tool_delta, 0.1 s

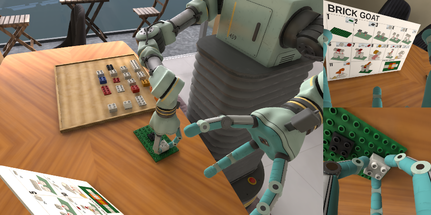R 29 576 478, -1 100 -2, 56 -1 -83, 30, tips 0 -22 145, 20 10 146, -22 11 146. L 100 296 194, -83 39 -41, -54 -76 36, 142, tips 0 82 147, 71 -41 147, -71 -41 147. Base. Camera 1345, 3 65 76, 100 -4 0

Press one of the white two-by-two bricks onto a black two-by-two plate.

R500500500500500500485t500512495i482491492m518491492 L500500500 B500500500
